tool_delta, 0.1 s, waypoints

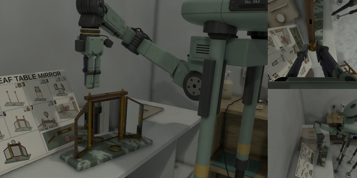R -139 166 878, 1 100 0, 64 0 -77, 25. Base. Camera 428, 1 21 98, 100 -5 0

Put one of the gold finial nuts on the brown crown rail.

R501500500500500501490 B499500500
